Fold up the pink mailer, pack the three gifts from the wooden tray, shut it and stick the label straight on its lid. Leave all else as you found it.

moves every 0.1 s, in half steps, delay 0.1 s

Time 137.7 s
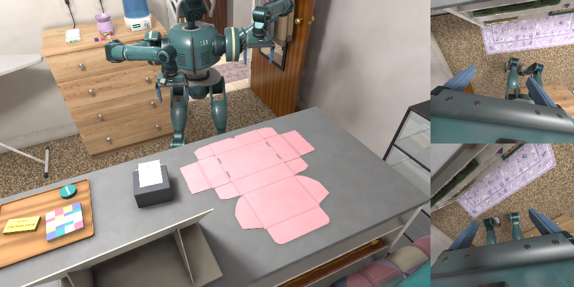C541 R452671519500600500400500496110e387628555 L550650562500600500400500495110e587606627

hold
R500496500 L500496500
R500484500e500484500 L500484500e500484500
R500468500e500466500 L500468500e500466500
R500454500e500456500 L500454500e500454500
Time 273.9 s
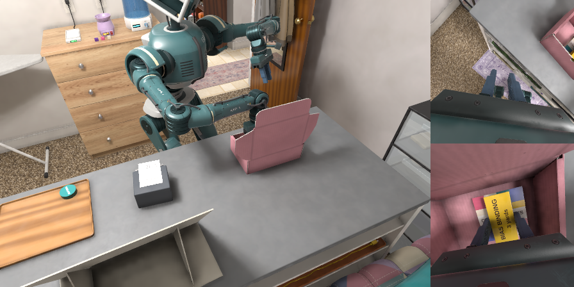C541 R543691454508597479406500465053e470635435 L560660538530593478440500420026e572626618

hold
hold
hold
R500474502
R499444504
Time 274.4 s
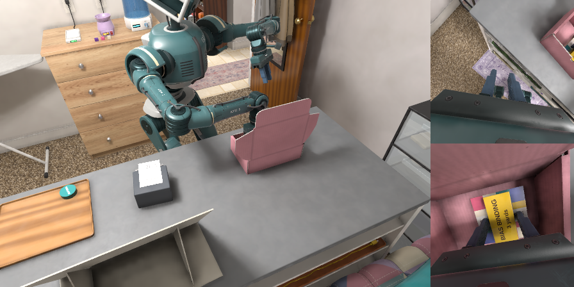C541 R543692454508597479406500465060e470636435 L560660538530593478440500420026e572626618

R495416511
R486408515500502500503e499452496
R465426508500512500500
R440452494500522500504
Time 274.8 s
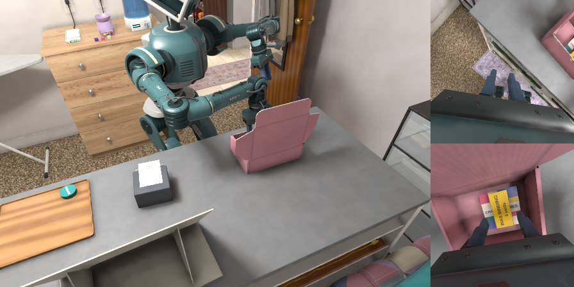C541 R541675456508597479406500466063e470629435 L560660538530593478440500420026e572626618

R418476481500532502500
R405488476500536502503
R400494473500538500500e420488471
R400496473500540500503e416474474
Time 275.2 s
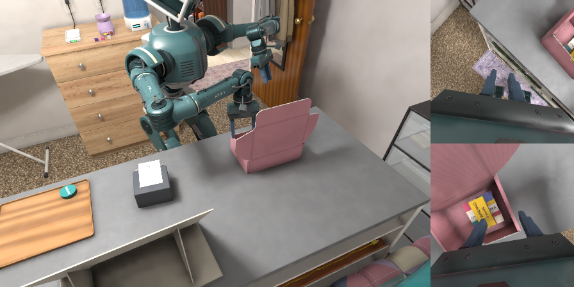C541 R523670453503597477401500488068e459626429 L560660538530593477440500420026e572626618

R400496473500540500500
R400498473500540502500
R401496473502540502500
R401498475502540502500
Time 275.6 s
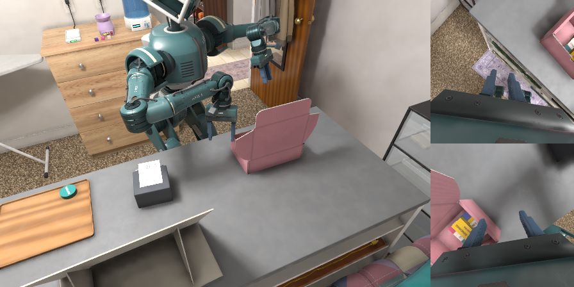C541 R502669447497597477401500517071e440623424 L560660538530593477440500420026e572627617

R403500474500538500500
R405500474500538500503
R405502474500538502500e403496513
R407502477500538502500
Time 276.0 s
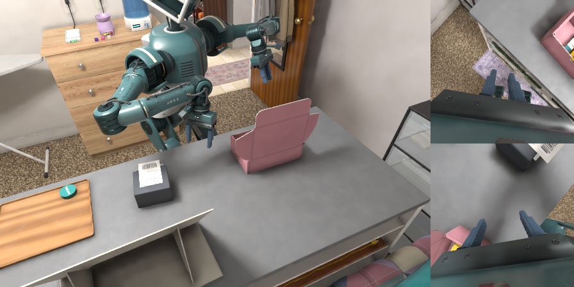C541 R482669441491597480410501543074e420624424 L560660538530593477440500420026e572627618

R409502477500540502500
R409502477500540502500
R409502475500538500500
R407502475500538500500
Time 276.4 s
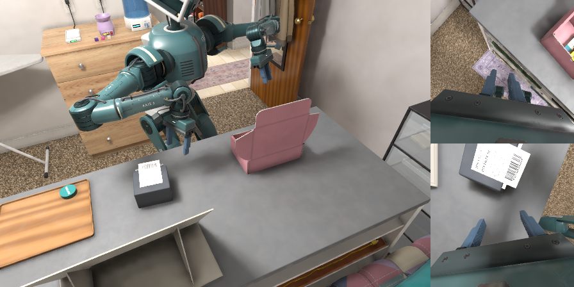C541 R462669436485597483426500567074e400624429 L560660538530593478440500420026e572626618

R407502477500538502500
R409502477500538502500
R411502477500538500500
R409502477500538500500
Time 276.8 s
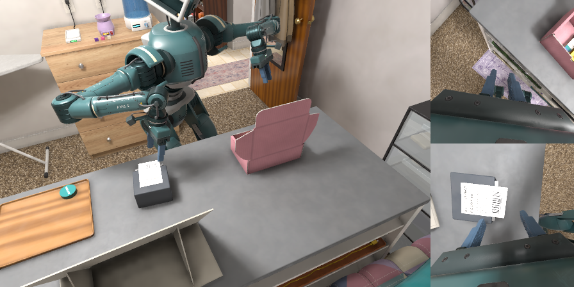C541 R443670431481597488448500585074e381625441 L560660538530593477440500420026e572626618

R409502477500538502500
R409502477500538502500e447484568
R409502475500538500500e453464569
R411502477500538500500e462456565
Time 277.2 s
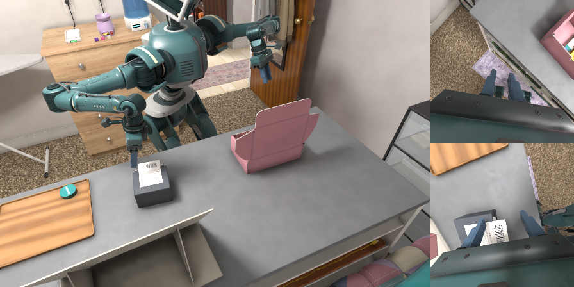C541 R423671426478597494474500596074e367624455 L560660538530593477440500420026e572626618

R411502477500538502500e471470557
R409502475500538502500e474488551
R409502475500538500500
R411502477500538500500
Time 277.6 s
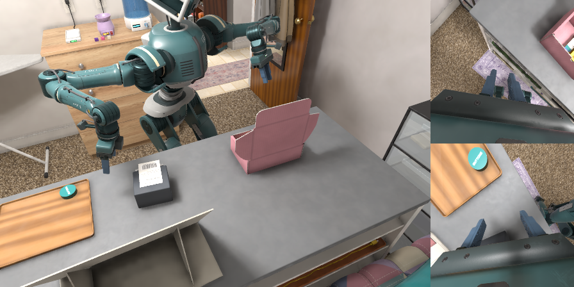C541 R404671421478597501501500600074e360617468 L560660538530593477440500420026e572626618

R411504477500536502500
R411506477500534502500
R409514475500530500500e494500519
R407520477498526500500e494504517
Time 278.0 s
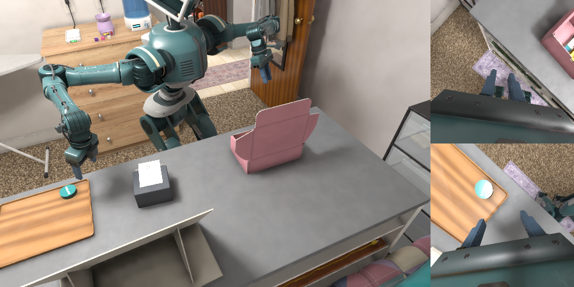C541 R385672416479597507528499596074e357616475 L560660538530593478440500420026e572626618

R405530476498520502500e495508511
R411532477500516502500e497510505
R444522485e501504496
R481508494e500500498
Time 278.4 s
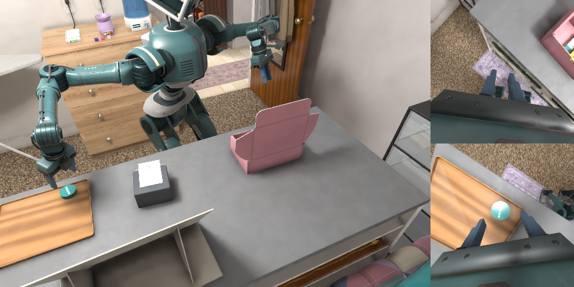C541 R366678411480597510541499591074e356617477 L560660538530593477440500420026e572626618

hold
hold
hold
hold
R500500500500484500500
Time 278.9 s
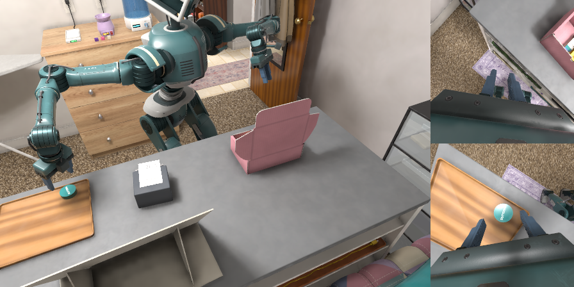C541 R365679411479597510541500591074e356617477 L560660538530593478440500420026e572626618

R498500500500468500500
R496500499500462500500
R498500500500462500500
R498500500500462500500
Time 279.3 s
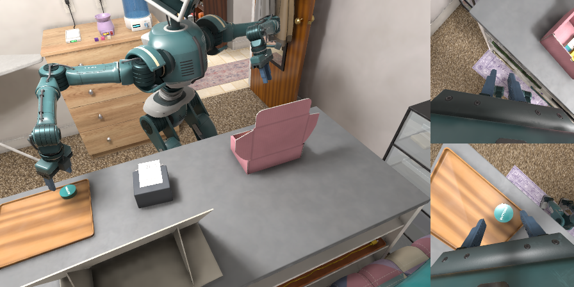C541 R365679410478597506524500597074e356617479 L560660538530593478440500420026e572626618

R498500500500460500500
R498502500500460500500
R500502500500462498500e497504514
R500500500500462498500
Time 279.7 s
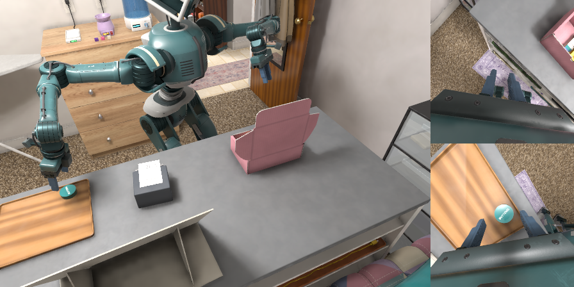C541 R364679410477597499495500600074e355616482 L560660538530593478440500420026e572626618

R500500498500462500500
R500500500500462500500
R500500500500460500500
R498500500500460500500
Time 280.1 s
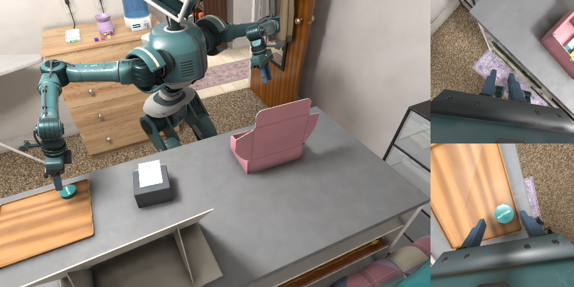C541 R365679410479597492467500594074e354616485 L560660538530593478440500420026e572626618

R500502498500462500500e497506512
R500502498502462500500
R500500500500462500500
R500500502500462498500
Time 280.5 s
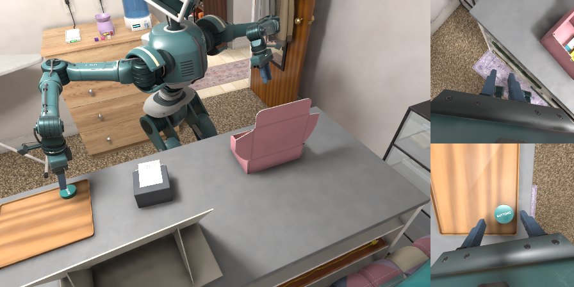C541 R365679410481597487441500581074e354617488 L560660538530593478440500420026e572626618

R500500500500462498500
R500500500500462500500e496512516
R500500500500462500500
R502500500500460500500
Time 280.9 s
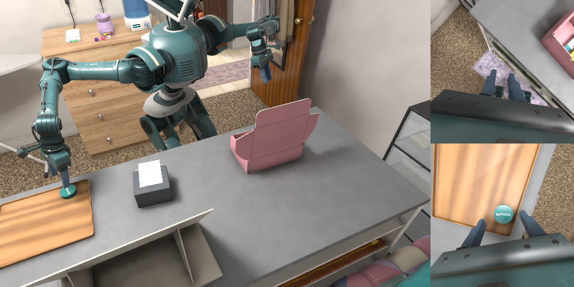C541 R364679410486597482421500561074e353618492 L560660538530593478440500420026e572626618

R502502500500460500500
R502500500500462500500
R500500500502462500500
R502500500502462500500
